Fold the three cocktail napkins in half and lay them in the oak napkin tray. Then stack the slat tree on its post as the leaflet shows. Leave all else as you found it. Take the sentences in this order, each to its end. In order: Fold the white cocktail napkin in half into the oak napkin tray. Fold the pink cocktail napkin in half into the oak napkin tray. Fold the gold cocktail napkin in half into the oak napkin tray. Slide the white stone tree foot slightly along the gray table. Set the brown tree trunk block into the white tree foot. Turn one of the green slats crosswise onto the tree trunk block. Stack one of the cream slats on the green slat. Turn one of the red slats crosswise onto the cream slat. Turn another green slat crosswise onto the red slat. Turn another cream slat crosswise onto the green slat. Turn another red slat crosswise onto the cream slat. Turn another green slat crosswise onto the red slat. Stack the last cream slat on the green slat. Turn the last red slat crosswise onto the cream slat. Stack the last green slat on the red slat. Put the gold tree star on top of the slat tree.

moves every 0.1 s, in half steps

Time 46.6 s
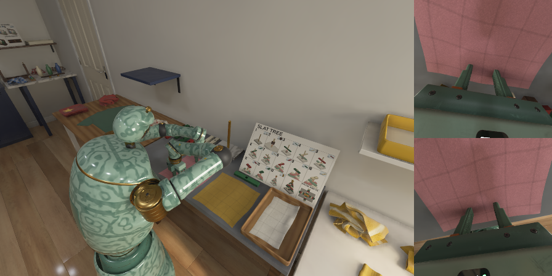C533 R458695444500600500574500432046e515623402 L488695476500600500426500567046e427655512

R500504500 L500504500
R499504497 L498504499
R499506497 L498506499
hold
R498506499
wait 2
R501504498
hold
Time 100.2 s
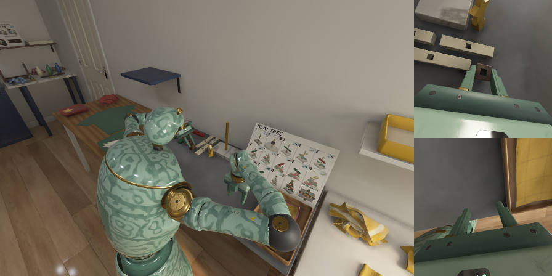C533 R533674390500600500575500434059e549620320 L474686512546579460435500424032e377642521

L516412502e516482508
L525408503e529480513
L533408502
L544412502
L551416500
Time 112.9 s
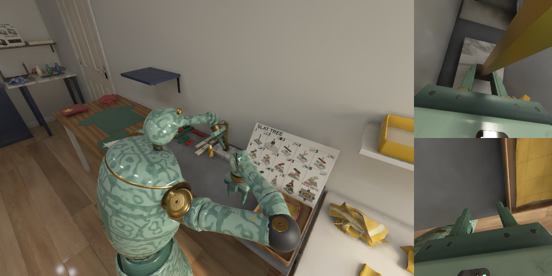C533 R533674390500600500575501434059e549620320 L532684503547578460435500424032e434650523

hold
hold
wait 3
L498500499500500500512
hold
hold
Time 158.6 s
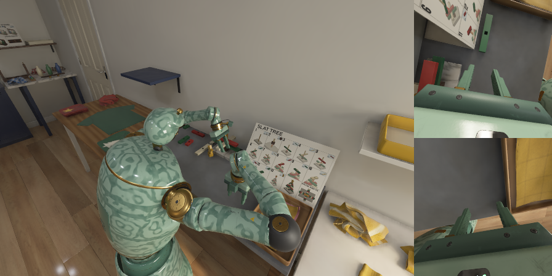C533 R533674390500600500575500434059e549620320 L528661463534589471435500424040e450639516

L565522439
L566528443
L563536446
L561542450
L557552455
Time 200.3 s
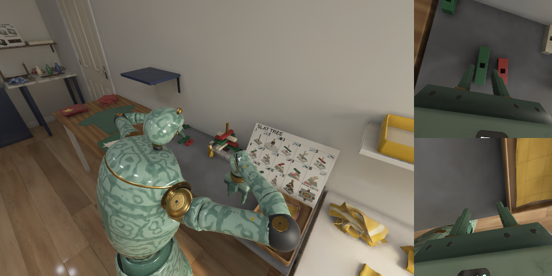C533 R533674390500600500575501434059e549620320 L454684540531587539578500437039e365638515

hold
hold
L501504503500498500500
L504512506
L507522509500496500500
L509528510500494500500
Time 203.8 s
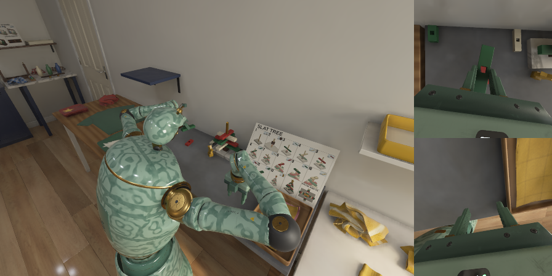C533 R533674390500600500575500434059e549620320 L467666539540587529558500418028e374633520

L542466486501536498500
L540466485501536498500
L540468483500534500500
L543466482500534500500
L543464482500536500500
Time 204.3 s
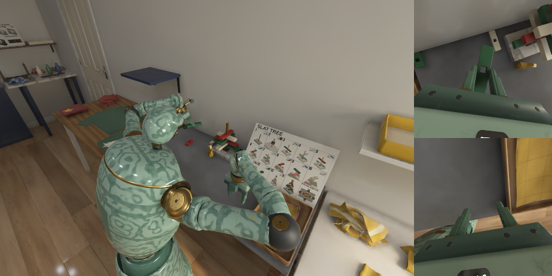C533 R533674390500600500575500434059e549619320 L478657535548587514529500404028e382629523

L544460480500536500500
L546458479501534498500
L546454479501534498500
L546452479500536500500
L546452479500536500500
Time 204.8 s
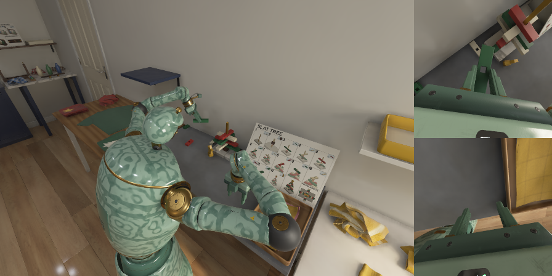C533 R533674390500600500575500434059e549619320 L490646529550587498496500400028e395624526

L547452477501534498500
L548454475501534498500
L551456472500534500500
Re498500499 L556460470500534500500e566456488
L562464465501534498500
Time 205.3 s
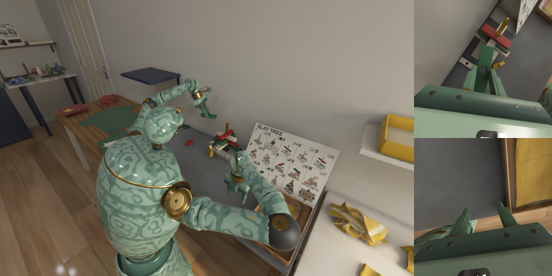C533 R533674390500600500575500434059e549619320 L504635522546587482465500407028e412616525

L563470462501534498500
L570484456500534500500
L576494451500530500500
L575502447501524498500
L568504450499518497500
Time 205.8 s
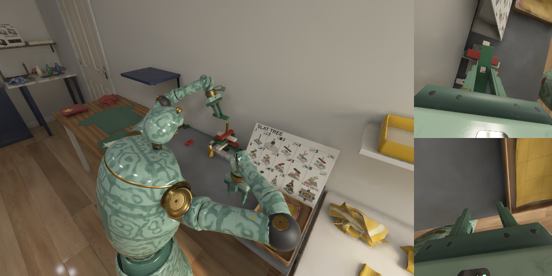C533 R533674390500600500575500434059e549619320 L523631511539587470439500421028e435612519

L551504461499512497500
L535506475501506498500
L516502487
L504500495500500500500
L498498499
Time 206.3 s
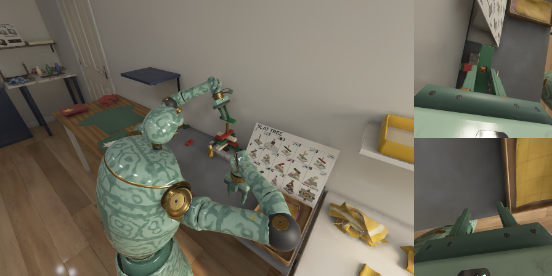C533 R533674390500600500575500434059e549619320 L531632505538587467434500424028e444612515

hold
hold
L497502501
L496504500
L496508499
L498508499
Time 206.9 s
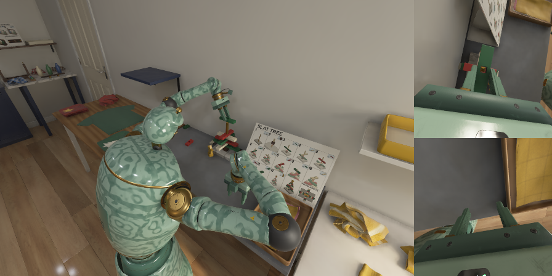C533 R533674390500600500575501434059e549619320 L531633505538587467435500424028e443613516

L498510499
L498510499e492500504
L498510499
L500508500
L498508499
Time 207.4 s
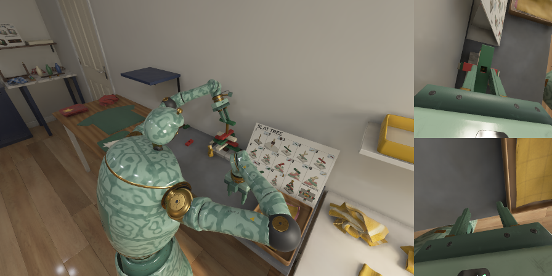C533 R533674390500600500575501434059e549619320 L531636505538587467434500424028e442613516

L498510499
L498510499
L500506500
L498502499
L498500499
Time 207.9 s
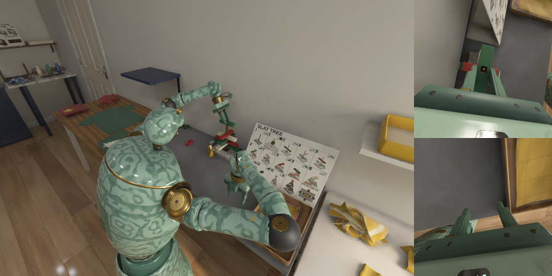C533 R533674390500600500575501434059e549619320 L531638505538587467434500424028e442615517

hold
hold
L498504499
L498512499
L498520499
L498524499
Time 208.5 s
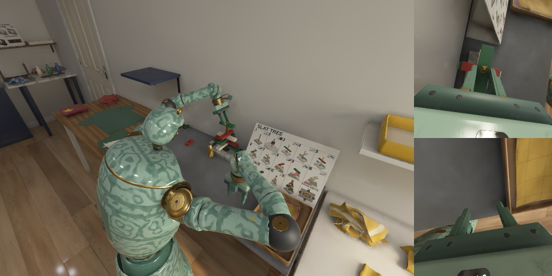C533 R533674390500600500575501434059e549619320 L531641505538587467434500424028e441616518

L498528499
L498528499
L498528499
L498528499
L498526499
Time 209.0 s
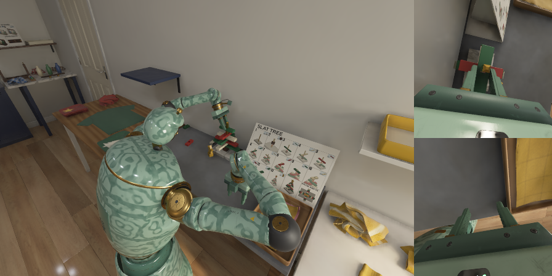C533 R533674390500600500575501434059e549619320 L531649505538587467434500424028e440621519

L498524499
L498522499
L498518499
L500512500
L498508499
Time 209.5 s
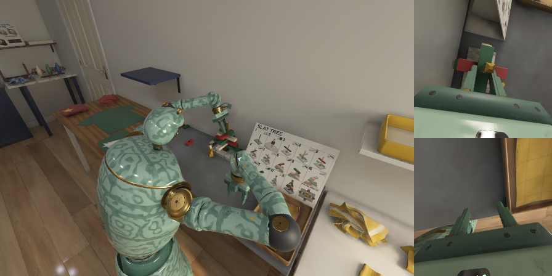C533 R533674390500600500575501434059e549619320 L531654505538587467435500424028e439624520

L498502499
hold
hold
L498498499500500500514
hold
hold
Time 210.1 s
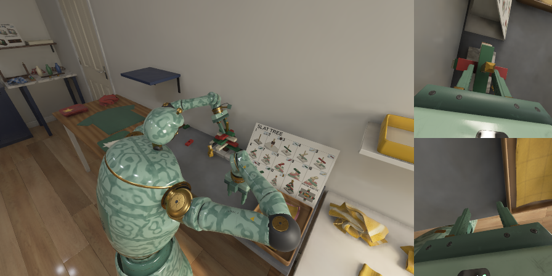C533 R533674390500600500575501434059e549619320 L530655505538587467435500424042e439624521

hold
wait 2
L490484509
L478468519
L457464535502494501500
L443472549502488501500e447482517
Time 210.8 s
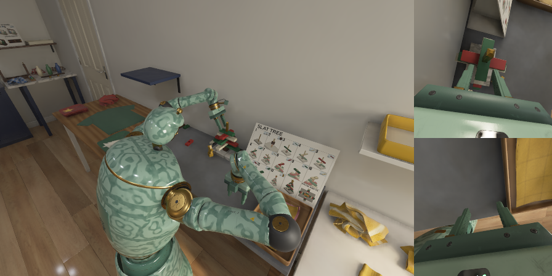C533 R533674390500600500575501434059e549619320 L524649510539587469437500423042e435622522

L447486551503480503500
L457496546502470505500
L469504538504466508500
L473504533504464508500
L476504530504464508500
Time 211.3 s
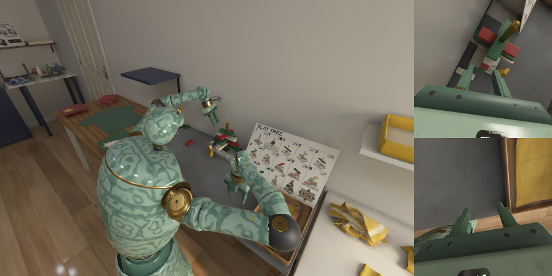C533 R533674390500600500575501434059e549620320 L515649521541589483461500408042e423619525

L479504527502466505500
L485506524502466507500
L485506522502464507500
L488506521502464507500
L489508519501466509500
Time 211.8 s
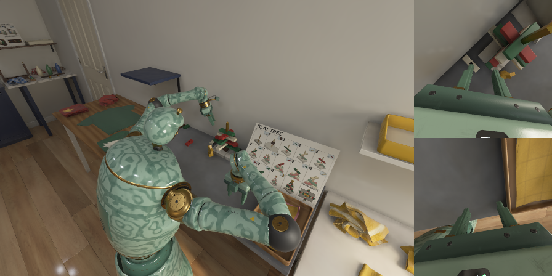C533 R533674390500600500575501434059e549620320 L511651528539592497493500400042e419617525

L491510518501466509500
L492514516501466509497
L493516519501466509500e504484495
L494518517499466508500
L496520516499466508500
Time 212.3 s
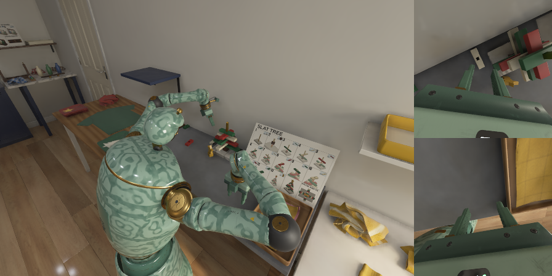C533 R533674390500600500575500434059e549620320 L509655532531595507524500403039e420614524

L496524516499464508500
L496526518497464507500
L498530516497466507500
L501536515497466507500
L503540514495466507500
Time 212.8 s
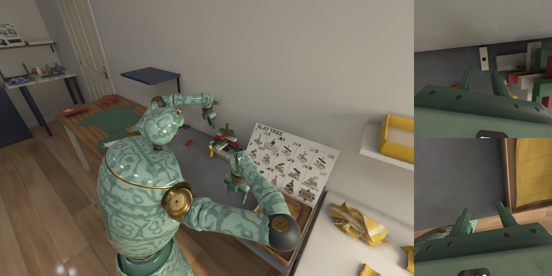C533 R533674390500600500575500434059e549620320 L509664537521597513554500416039e425614523

L505546515495466507500
L508556512495466507500
L518566504496472505500
L524572498497478503500
L522560498497484501500
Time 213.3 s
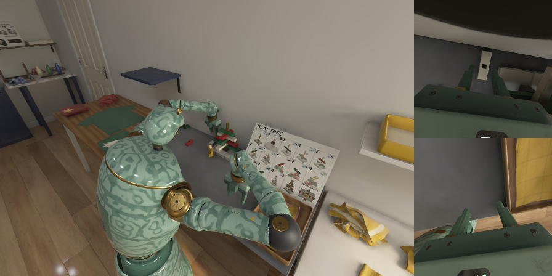C533 R533674390500600500575500434059e549620320 L514680538512598513573500432039e434619521

L516540497499490502500
L508518496
hold
L498498499501500498500
hold
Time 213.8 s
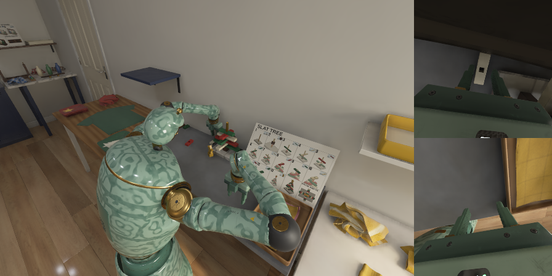C533 R533674390500600500575500434059e549620320 L515684538511598513576500435039e438622521

hold
L500508500
L500518500e504504500
L500530500e504508500
L498536499500498500500
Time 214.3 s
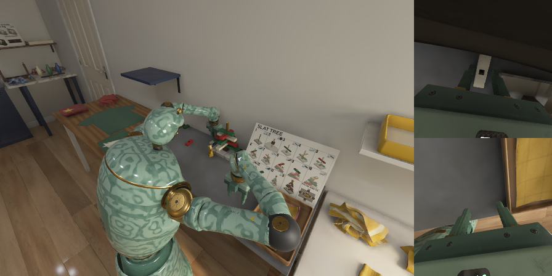C533 R533674390500600500575501434059e549619320 L515689538512598513576500435039e438622521

L498534499
L500524500
L500514500
L498508499
L498504499
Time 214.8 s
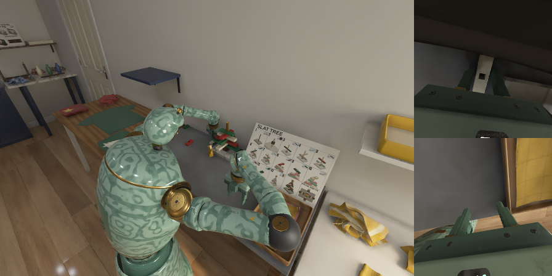C533 R533674390500600500575501434059e549619320 L515694539511598513576500435039e439626521

hold
hold
hold
L500498500500500500495
hold
L499498497500500500495
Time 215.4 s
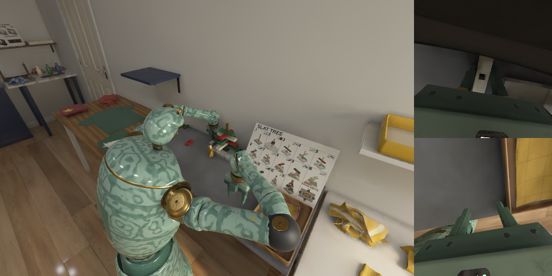C533 R533674390500600500575501434059e549619320 L515694539511598513576500435034e439626521

hold
L498498499500500500495
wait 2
L500498500
L500498500500500500495
hold
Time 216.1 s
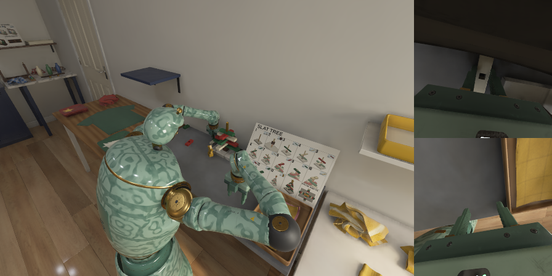C533 R533674390500600500575501434059e549619320 L515694539511598513576500435028e439626521

hold
L498480499
L497458501
L496432500
L497416497
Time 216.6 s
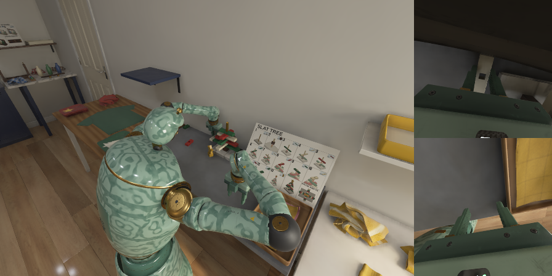C533 R533674390500600500575501434059e549619320 L515684539512598513576500435027e438622521

L500406494
L502406490
L501408485500502500500
L502408484e504450482
L505408481
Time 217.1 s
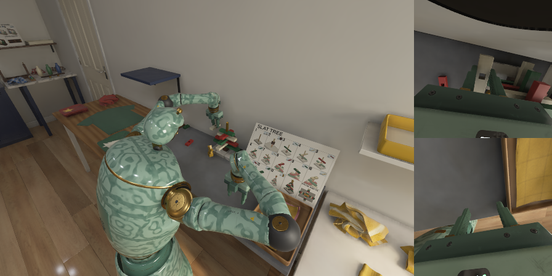C533 R533674390500600500575500434059e549619320 L515660536512598513576500435027e437611518

L509410476
L511414470
L515416465
L520420458
L527428450500502500500
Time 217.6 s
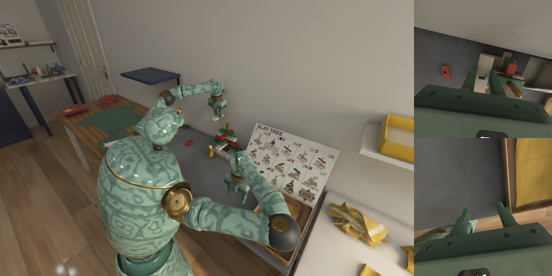C533 R533674390500600500575500434059e549620320 L520638526512598513576500435027e442600510

L534450438
L541472430e539490463
L544488429e541496464
L542494432e544504467
L533496446e534510476
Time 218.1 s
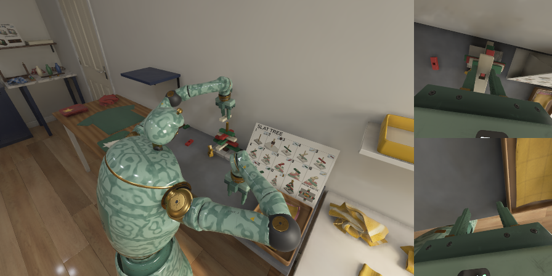C533 R533674390500600500575500434059e549620320 L531632509512598513575500434027e453597500

L522498463
L511500483
hold
hold
hold
L497500501
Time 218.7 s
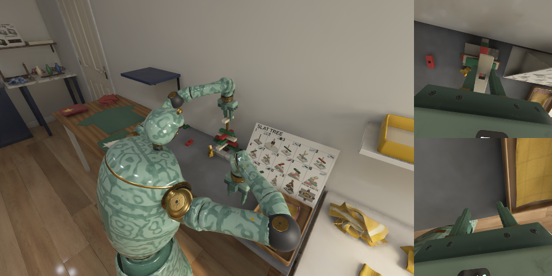C533 R533674390500600500575501434059e549620320 L533632505512598513575500434027e456598497

L497504501
L497508501500502500500
L498508499
L498508499
L498510499
